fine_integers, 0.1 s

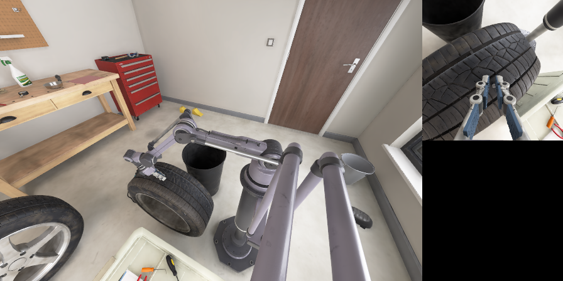R 520 73 683, -33 -29 -90, -82 55 13, 13. Camera 37 403 1396, 33 -69 -64, -90 -43 0
52005,7312,68326,13024,-23579,1329,1271

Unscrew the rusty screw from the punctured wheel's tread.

51825,7223,68626,11632,-24372,728,1300
